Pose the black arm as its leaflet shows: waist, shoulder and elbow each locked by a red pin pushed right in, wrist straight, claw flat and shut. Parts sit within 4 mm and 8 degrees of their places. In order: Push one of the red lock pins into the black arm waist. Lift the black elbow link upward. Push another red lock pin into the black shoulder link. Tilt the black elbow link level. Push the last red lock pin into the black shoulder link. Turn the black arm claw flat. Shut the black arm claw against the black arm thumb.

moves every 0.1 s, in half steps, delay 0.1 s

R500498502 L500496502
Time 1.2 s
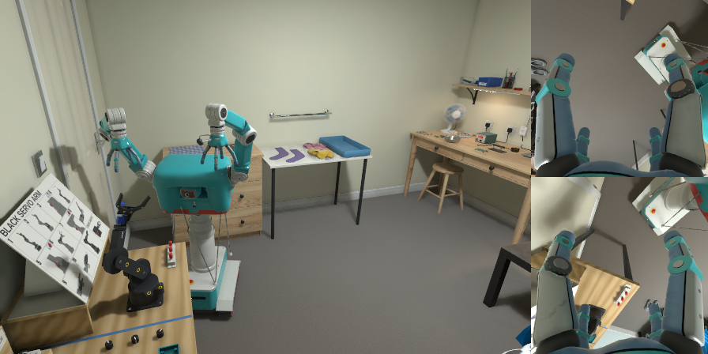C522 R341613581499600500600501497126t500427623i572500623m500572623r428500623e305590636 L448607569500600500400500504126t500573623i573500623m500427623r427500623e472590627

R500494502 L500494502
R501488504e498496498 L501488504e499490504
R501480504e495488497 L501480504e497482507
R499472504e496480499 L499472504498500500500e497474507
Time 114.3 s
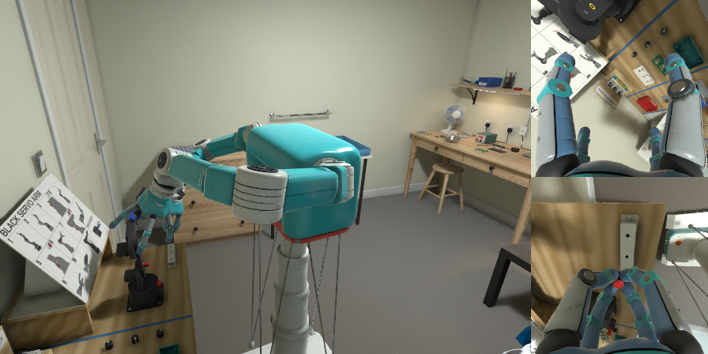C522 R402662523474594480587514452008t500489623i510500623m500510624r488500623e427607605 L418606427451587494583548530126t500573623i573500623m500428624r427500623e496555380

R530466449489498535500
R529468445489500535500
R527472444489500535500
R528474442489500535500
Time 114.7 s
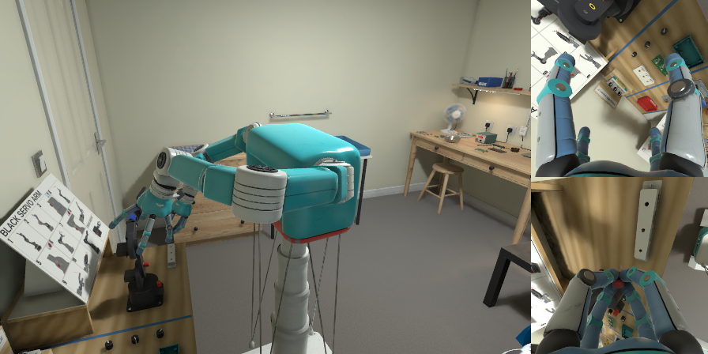C522 R408656511451583473581532451008t500489623i510500623m500510624r488500623e426613598 L418606427451587494583548530126t500573623i573500623m500428624r427500623e496555380

R526476442491500535500
R524478439491500537500
R522478439489500537500
R520480439489500535500
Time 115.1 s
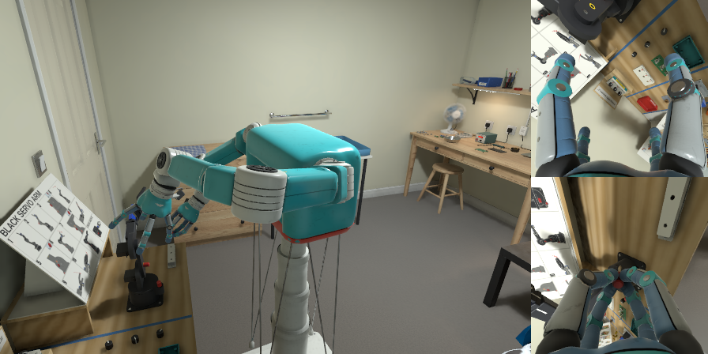C522 R412651498432565467571548448008t500489623i510500623m500510624r488500623e426621584 L417606427451587494583548530126t500573623i573500623m500428624r427500623e496555380

R518482438491500535500
R517484436491500537500
R513484435489500537500
R510486437489498535500
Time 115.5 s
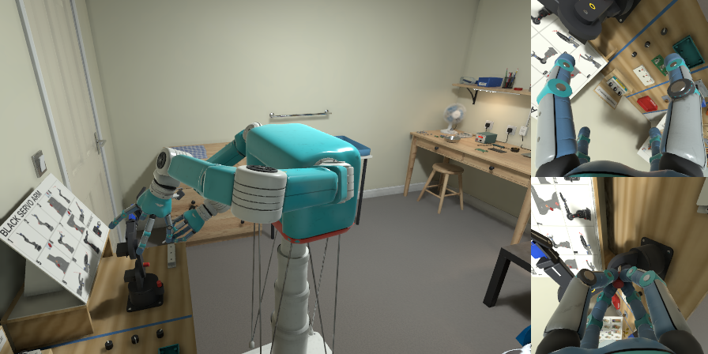C522 R415647484417543463556560443008t500489623i510500623m500510624r488500623e428627569 L417606427451587494583548530126t500573623i573500623m500428624r427500623e496555380

R506486436489498535500
R500488435489500537500
R492492435489500535500i482499488m499480487r520499487
R486494438489498535500i482499488m499480487r520499487
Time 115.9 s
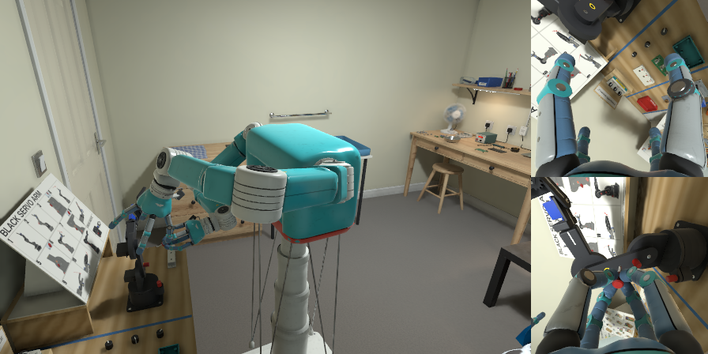C522 R415645470410517461539568438008t500489623i510500623m500510623r488500623e431629555 L418606427451587494583548530126t500573623i573500623m500428624r427500623e496555380

R485494450492500529500i482499488m499480487r520499487
R487496463494500521500i482499489m499480487r520499488
R492496480496500511500i482499489m499480487r520499488
R497498493i482499489m499480487r520499488
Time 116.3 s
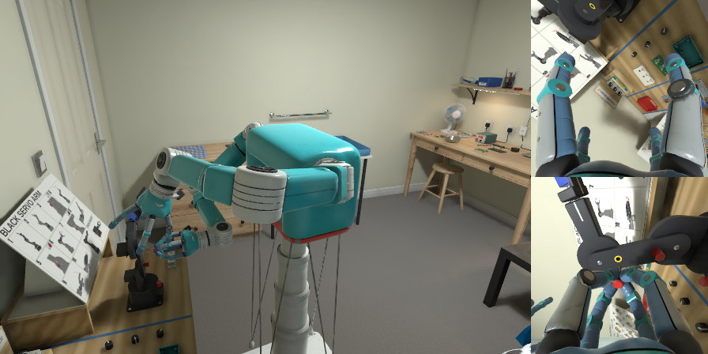C522 R412644461408500461528570435008t500489623i510500623m500510623r488500623e433629548 L417606427451587494583548530126t500573623i573500623m500428624r427500623e496555380

Ri482499489m499480487r520499488
Ri482499489m499480487r520499488
Ri482498489m499480487r520499488
R498498502499502504500i482498489m499480487r520498488
R496500501498506508500i482498489m499480487r520498488
R494502499498508510500i482498489m499480487r520498488
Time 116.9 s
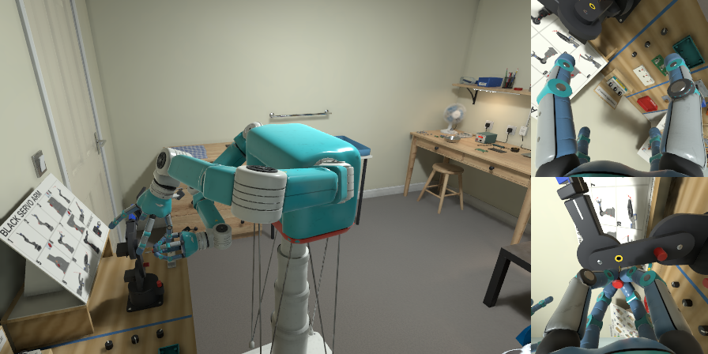C522 R411644461408498462526571434008t500489623i510500623m500510623r488500623e433629547 L417606428451587494583548530126t500573623i573500623m500428624r427500623e496555380

R492502498498508510500i482498489m499480487r520498488
R490500498498506508500i482498489m499480487r520498488
R490498498499504506500i482498489m499480487r520498488
R490498498i482498489m499480487r520498488
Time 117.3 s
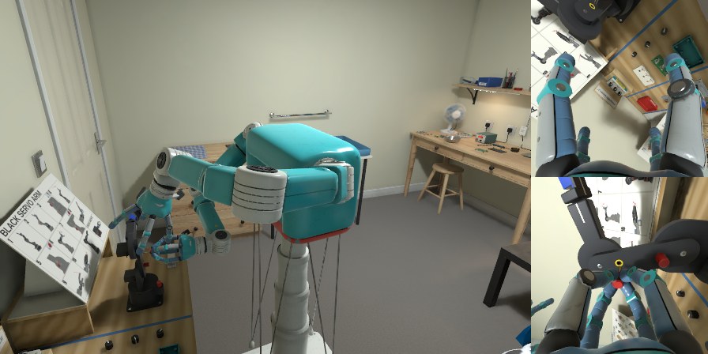C522 R409645461406492466518571432008t500489623i510500623m500510623r488500623e435630544 L417606427451587494583548530126t500573623i573500623m500428624r427500623e496555380

R490498498i482498489m499480487r520498488e497492495
R490496498i482498489m499480487r520498488
R490496498t500510495i488498494m499486492r514498492 L502498500
R490498498i488498494m499486492r514498492
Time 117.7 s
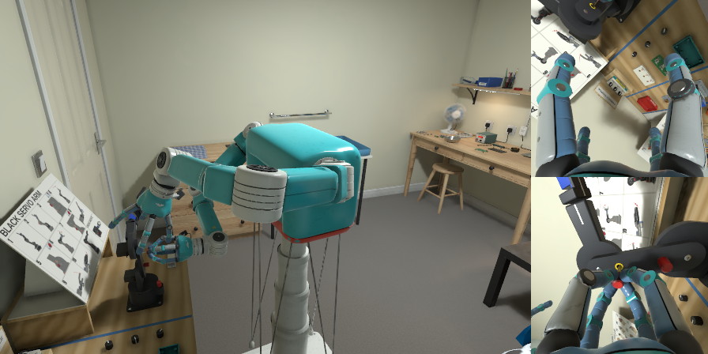C522 R407644460406491467517571432008t500489623i510500623m500510623r488500623e434628544 L418606427451587494583548530126t500573623i573500623m500428624r427500623e496555380

R488498498i488498494m499486492r514498492
R491498496i487498493m499486492r515498492
R491498496i487498493m499486492r515498492
R491498496t500511494i486498492m499485491r515498491
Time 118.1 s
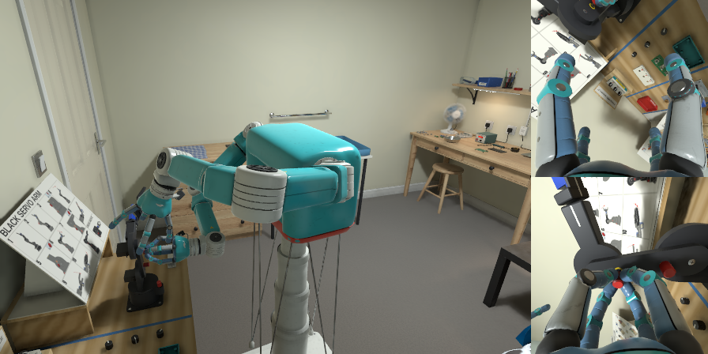C522 R405644460406491467517571432009t500488623i510500623m500510624r488500623e434628543 L418606427451587494583548530126t500573623i573500623m500428624r427500623e496555380

R490498498t500512493i484498491m499483490r517498490
R491498496t500514492i482498489m499481488r519498488
R491498496i482497489m499480487r520498488
R494500497i482497489m499480487r520497488
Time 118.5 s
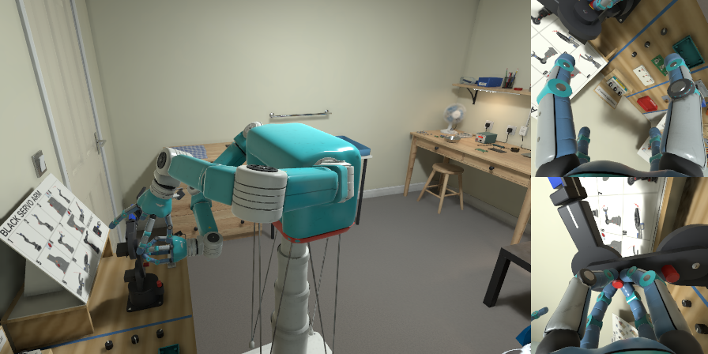C522 R403644459406491467517571432008t500488623i510500623m500510623r488500623e434627543 L418606428451587494583548530126t500573623i573500623m500428624r427500623e496555380

Ri482497489m499481488r519497488
Ri482497489m499481488r519497488
Ri482497489m499481488r519497488
R500498500i482497489m499481488r519497488
Ri482497489m499481488r520497488
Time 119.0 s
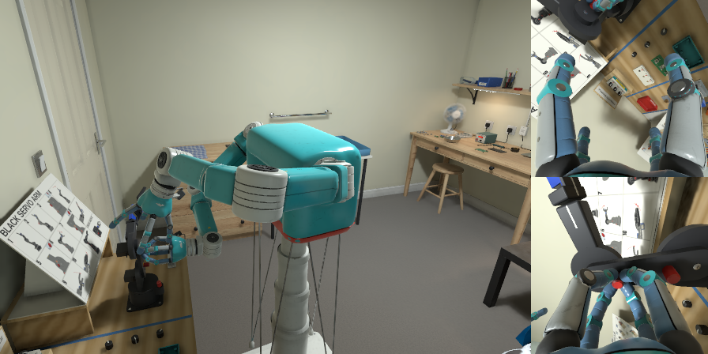C522 R403644459406491467517571432008t500488623i510500623m500510623r488500623e434627543 L418606428451587494583548530126t500573623i573500623m500428624r427500623e496555380

Ri482497489m499481488r520497488
Ri482497489m499481488r520497488
Ri482497489m499481488r520497488
Ri482497489m498481488r520497488
R498500498502500500500t500508496i490498495m499489494r511498494
R500500498508500502500t500501500i499500500m500499500r501500500
R500500500512500502500t500499500i501500500m500501500r499500500
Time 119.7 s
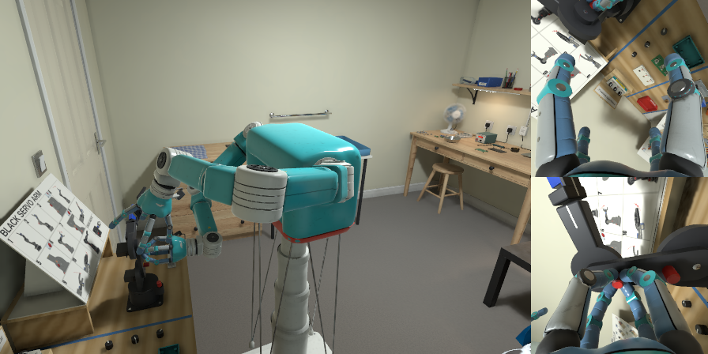C522 R403644459406491467517572433009t500488623i510500623m500510623r488500623e434627543 L418606428451587494583548530126t500573623i573500623m500428624r427500623e496555380

R498500500512500502500t500498500i502500500m500503500r498500500
R498498498508500502500t500497499i504500499m500504499r497500499
Rt500494499i509500499m500509499r493500499
R506496501t500484499i516500500m500516500r485500500
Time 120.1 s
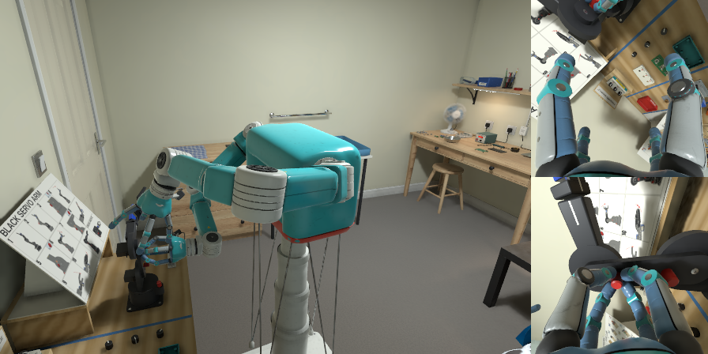C522 R402645459406492466516577438015t500484623i513500623m500513623r485500623e433627543 L417606427451587494583548530126t500573623i573500623m500428624r427500623e496555380

R509496504t500478500i523500501m500523501r478500501
R516500511t500475500i527500501m500527501r474500501
R526502523499498496500t500475500i529500500m500528500r472500500
R528508544494496489500t500477500i527500499m500526499r474500499
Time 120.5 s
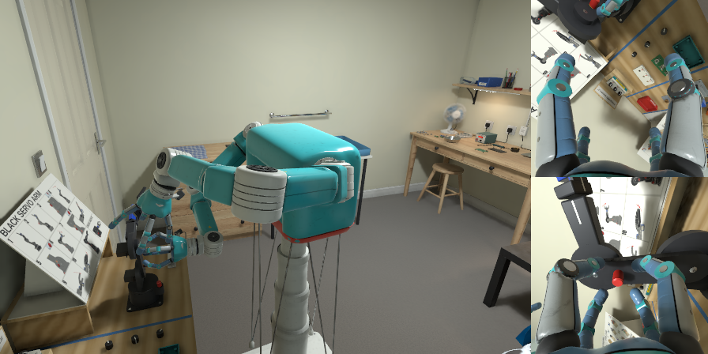C522 R405645460406492466516577438065t500460623i537500624m500537624r461500624e433628545 L417606427451587494583548530126t500573623i573500623m500428624r427500623e496555380

R520516573488494479500i518500499m500518499r483500499
R510520594485492473500
R503516602483492470500r497500500e480494614
R499512602483492470500e481480617
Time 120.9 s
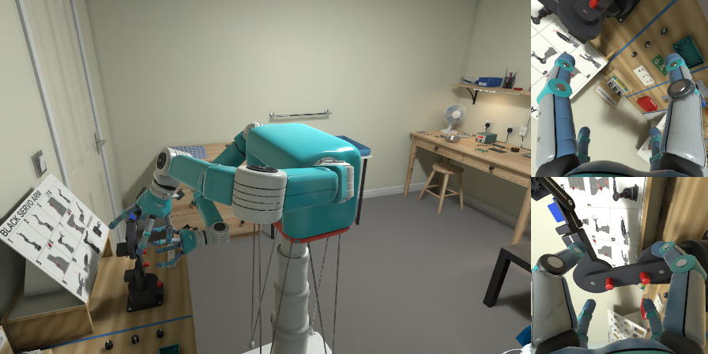C522 R408649477408505461532567433104t500441623i559500623m500559623r441500623e430629565 L417606427451587494583548530126t500573623i573500623m500428624r427500623e496555380

R494508603484490468500
R490502602486490469500
R486496603485492471500
R482490602483492470500
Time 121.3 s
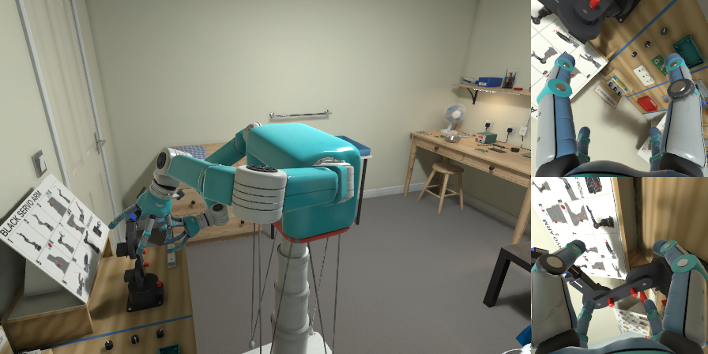C522 R406651498414521453551549429105t500440623i559500623m500559623r440500623e428620593 L417606427451587494583548530126t500573623i573500623m500428624r427500623e496555380

R477482599483492470500e511408622
R471470596484492468500e517388613
R466458589483490470500e527376601
R462446578483490470500
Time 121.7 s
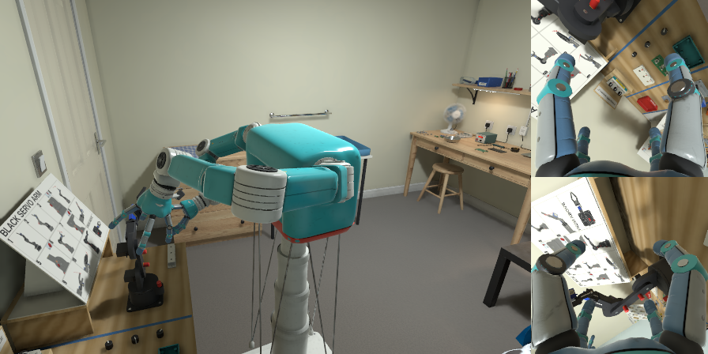C522 R401647519424534445564527428106t500440623i559500623m500559623r440500623e432597617 L417606427451587494583548530126t500573623i573500623m500428624r427500623e496555380

R457432563485492473500
R455420540488494477500
R457412512493496484500
R461408488496498491500
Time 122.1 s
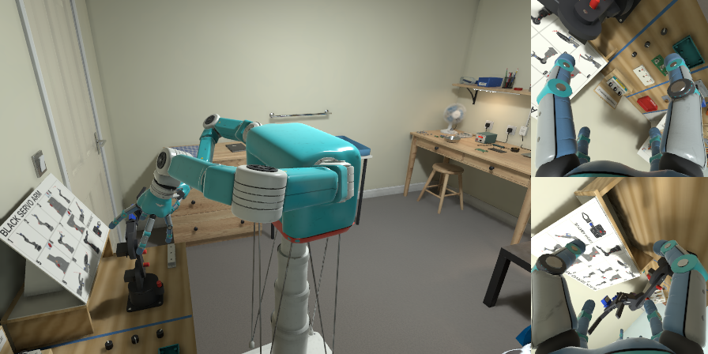C522 R392632530434541437571508430106t500440623i559500623m500559623r440500623e439574627 L418606427451587494583548530126t500573623i573500623m500428624r427500623e496555380

R467410469
R473418460
R483436460
R491458472
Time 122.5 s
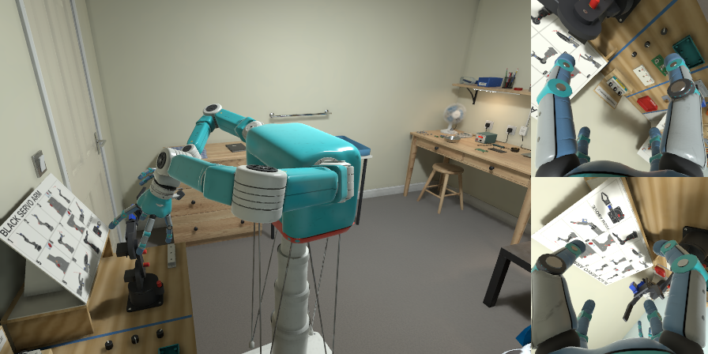C522 R386615523436542436572505431106t500440623i559500623m500559623r440500623e436567623 L418606427451587494583548530126t500573623i573500623m500428624r427500623e496555380

R496480487
hold
hold
hold
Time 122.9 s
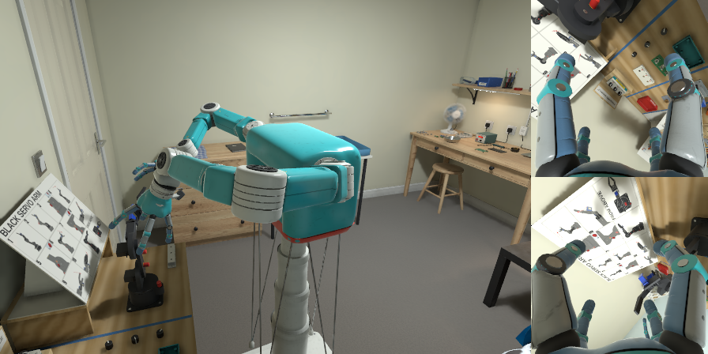C522 R385611521436542436572505431106t500440623i559500623m500559623r440500623e435566622 L418606427451587494583548530126t500573623i573500623m500428624r427500623e496555380

R496502487
R493506472500500502500
R490510457502500502500
R488510449501500504500e458518453
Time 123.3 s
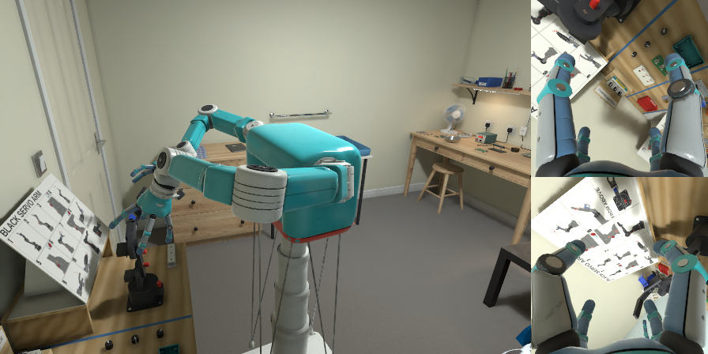C522 R383613515435542436572506431106t500440623i559500623m500559623r440500623e430569618 L418606427451587494583548530126t500573623i573500623m500428624r427500623e496555380

R486500455e466514457
R488488465e477504471
R492482480500500498500
R492478488501502496500
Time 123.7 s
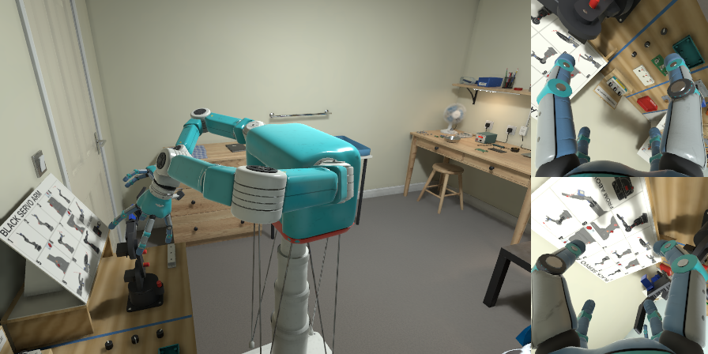C522 R381612508435541436572507431106t500440623i559500623m500559623r440500623e425571612 L417606427451587494583548530126t500573623i573500623m500428624r427500623e496555380

R491482492507504487500
R489484494510506480500
R487488493511506474500
R485492493512506470500
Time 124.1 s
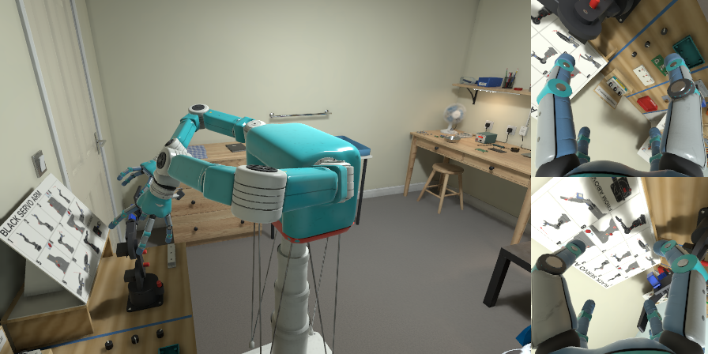C522 R378610506439554442570502429105t500440623i559500623m500559623r440500623e423564607 L417606427451587494583548530126t500573623i573500623m500428624r427500623e496555380

R485494495512506468500m500501500
R485496495512508468500
R483498495512506468500
R481498494510504467500
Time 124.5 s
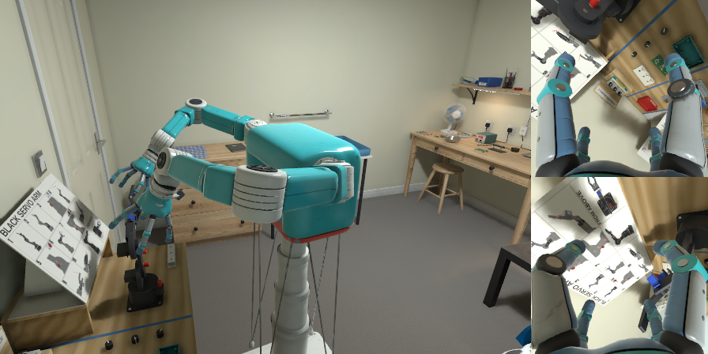C522 R374610505452572450566493425106t500440623i559500623m500559623r440500623e420557600 L418606427451587494583548530126t500573623i573500623m500428624r427500623e496555380

R481500494510504467500
R481500494512504470500
R481502494512504470500
R483504495510504467500e483500452
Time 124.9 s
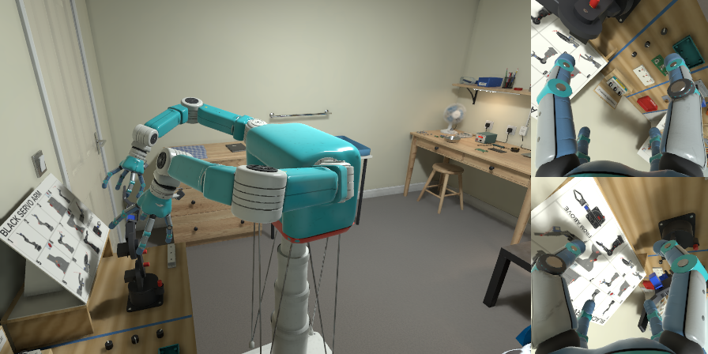C522 R370611504469585459562485423106t500440623i559500623m500559623r440500623e417556591 L418606427451587494583548530126t500573623i573500623m500428624r427500623e496555380

R483506495510504467500
R483506495510504467500
R484510497510504467500
R486510497510506469500
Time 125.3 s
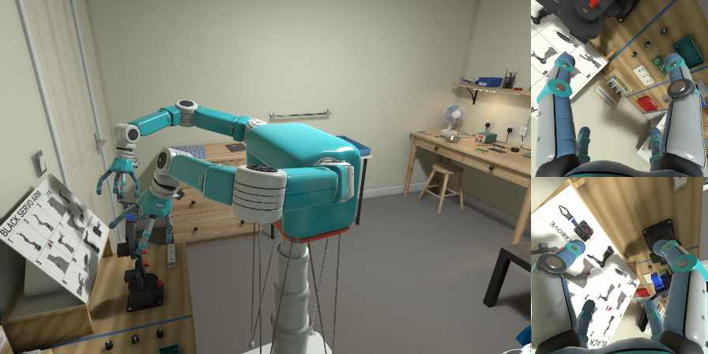C522 R366613503490594466556477420106t500440623i559500623m500559623r440500623e414559580 L418606427451587494583548530126t500573623i573500623m500428624r427500623e496555380

R490508498507506475500m500502500
R494506501506506481500
R498504502504504489500
hold
